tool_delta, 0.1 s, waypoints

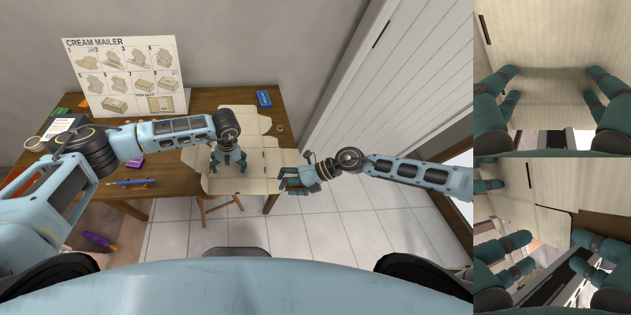R 155 563 234, -70 72 -4, 72 70 -4, 39, tips 19 -28 112, 19 27 112, -19 28 112, -19 -28 112. L -29 565 316, 0 100 0, 100 0 0, 85, tips 19 50 131, 19 -51 131, -19 -51 131, -19 51 131. Base. Head 0 58. Camera 582, 0 85 53, 100 0 0

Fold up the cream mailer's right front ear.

R501493508500500500499t500500500i500502501m500500500r500500500 L499500510498500500502t500502500i500500500m500502501r500500500 B500500500 E496495
